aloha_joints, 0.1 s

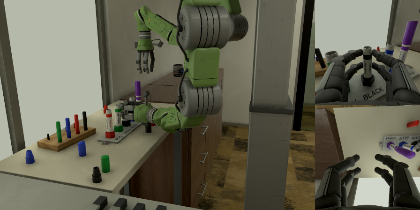R joints 26 -20 85 51 114 155 -2, 442 -371 206, 0 0 -100, 0 100 0, 35, tips 18 -26 147, 18 26 146, -18 26 146, -18 -26 146. L joints -58 -21 14 75 -106 -46 -135, 429 -100 83, 91 -41 0, -41 -91 -3, 16, tips 19 15 146, 18 -17 146, -18 -16 146, -18 17 146. Torso joints 789. Base. Camera -81 947 398, 32 -91 -25, -94 -33 -2
[-1.020, -0.364, 0.250, 1.314, -1.851, -0.810, -2.355, 0.13, 0.019, 0.015, 0.146, 0.018, -0.017, 0.146, -0.018, -0.016, 0.146, -0.018, 0.017, 0.146, 0.447, -0.355, 1.489, 0.881, 1.986, 2.708, -0.032, 0.28, 0.018, -0.026, 0.147, 0.018, 0.026, 0.146, -0.018, 0.026, 0.146, -0.018, -0.026, 0.146, 0.789, 0.000, 0.000, 0.000]

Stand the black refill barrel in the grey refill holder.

[-1.018, -0.364, 0.249, 1.313, -1.852, -0.806, -2.355, 0.01, 0.019, 0.008, 0.144, 0.018, -0.006, 0.142, -0.018, -0.005, 0.142, -0.018, 0.006, 0.142, 0.447, -0.354, 1.489, 0.881, 1.986, 2.708, -0.032, 0.28, 0.018, -0.026, 0.147, 0.018, 0.026, 0.147, -0.018, 0.026, 0.147, -0.018, -0.026, 0.147, 0.789, 0.000, 0.000, 0.000]
